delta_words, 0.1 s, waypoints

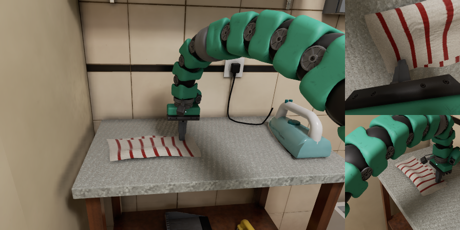R 44 379 726, 0 100 0, -100 0 -9, 0. Camera 393, 1 38 93, 100 -3 0

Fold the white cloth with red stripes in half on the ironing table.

R right 0 tipaway 0 open 1
